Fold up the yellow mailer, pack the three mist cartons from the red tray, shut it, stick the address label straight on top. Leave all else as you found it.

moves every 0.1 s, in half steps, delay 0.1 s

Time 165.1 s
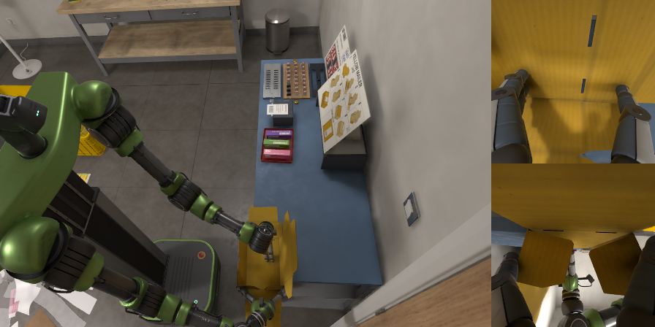C557 R489830318506554584401512499126t500410637i512602629m488606626e390777298 L496834363512599498506501600126t500576645i512426646m488425646e415765390

R496502509t500503502i500490505m500486509
R496502509500502502500i500487507m500495504
R497502512 L495516505t500498501
R497500512i500492505
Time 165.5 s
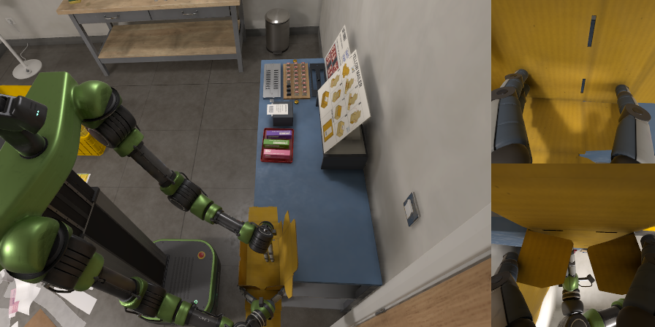C557 R489830318507554584401512500126t500410636i512594635m488601629e390777298 L496834364512599498506501600126t500576645i512426647m488425646e415765390

R497500512t500507504i500504498m500497503
R497500512t500510505i500501499m500494505
R497500514500500500500t500509505 Li500513504
R496500516t500507504i500499500
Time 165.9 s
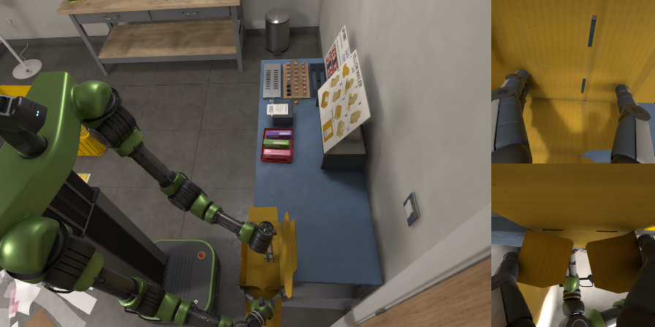C557 R489830318507554584401512501126t500411637i512594634m488602629e389777299 L496834363512599498506501600126t500576645i512426647m488425646e415765391

R496500516
Li500512504
hold
hold
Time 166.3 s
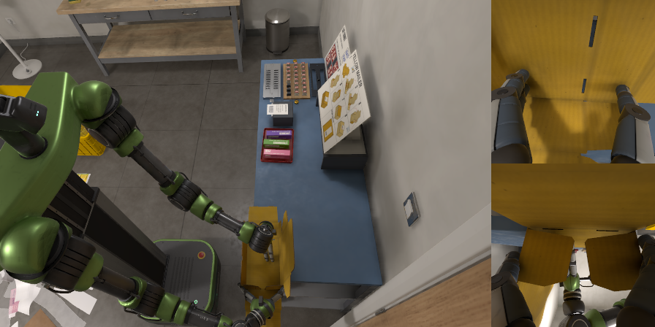C557 R489830319508554584401512502126t500412638i512593634m488600630e389777299 L496834364512599498506502600126t500576645i512428647m488425646e415765391

R496500507 Lt500497501i500510503
R496500501
hold
R497500503m500497502 Li500509503
R497498503
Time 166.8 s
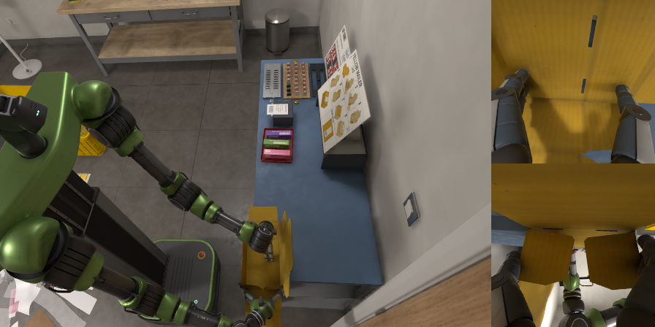C557 R489830319508554584401512502126t500413638i512593634m488599631e389777299 L496834364512599498506501600126t500575645i512427647m488425646e415765391

R497498505500500502500
hold
Li500509504
hold
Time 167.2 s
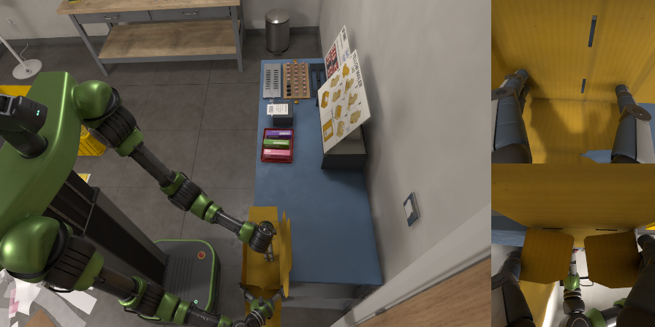C557 R489829319508554584401512502126t500414639i512593634m488598632e389777299 L496834364512599498506501600126t500575645i512426647m488425646e415765391

hold
Rt500502501m500499500
R497500503t500501500m500501500
R493500504500498500500t500498499i500502499m500502499 Li500508503
R488502505500498498500t500497498i500504498m500502499
R486504507t500497497i500506497 Lt500499501i500508502
